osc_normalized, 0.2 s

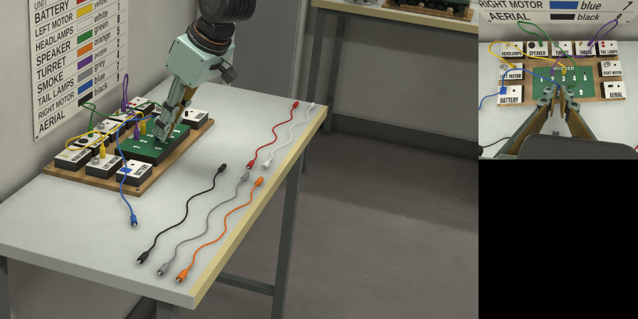R 948 -286 853, 39 -7 -92, -17 -99 0, 10. Camera 310 1178 1577, 27 -86 -44, -94 -34 8

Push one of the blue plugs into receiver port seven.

[-0.001, -0.001, -0.022, 0.000, 0.000, 0.000, 1.00]
